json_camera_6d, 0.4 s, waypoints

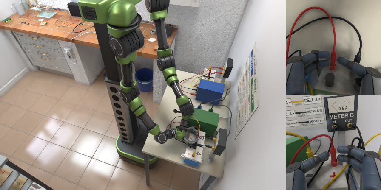R 345 269 1146, 94 24 -25, -35 72 -60, 17, tips 0 -18 130, 12 17 130, -12 15 130. L 291 208 1320, 0 74 67, 36 -63 69, 17, tips 0 18 130, 12 -17 130, -12 -17 131. Base. Camera 1180, -4 -65 -76
{"right": {"position": [0.345, 0.269, 1.146], "rotation": [-0.040, -0.651, -0.758, -0.346, 0.721, -0.601], "gripper": 0.017, "thumb": [0.000, -0.018, 0.130], "index": [0.012, 0.017, 0.130], "middle": [-0.012, 0.015, 0.130]}, "left": {"position": [0.291, 0.208, 1.320], "rotation": [-0.931, -0.247, 0.269, 0.365, -0.626, 0.689], "gripper": 0.017, "thumb": [0.000, 0.018, 0.130], "index": [0.012, -0.017, 0.130], "middle": [-0.012, -0.017, 0.131]}, "base": [0.000, 0.000, 0.000]}

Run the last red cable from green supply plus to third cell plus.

{"right": {"position": [0.338, 0.267, 1.148], "rotation": [-0.044, -0.650, -0.759, -0.346, 0.723, -0.598], "gripper": 0.021, "thumb": [0.000, -0.020, 0.130], "index": [0.012, 0.017, 0.130], "middle": [-0.012, 0.019, 0.130]}, "left": {"position": [0.290, 0.204, 1.316], "rotation": [-0.931, -0.247, 0.269, 0.365, -0.626, 0.689], "gripper": 0.018, "thumb": [0.000, 0.019, 0.130], "index": [0.012, -0.017, 0.130], "middle": [-0.012, -0.018, 0.131]}, "base": [0.000, 0.000, 0.000]}
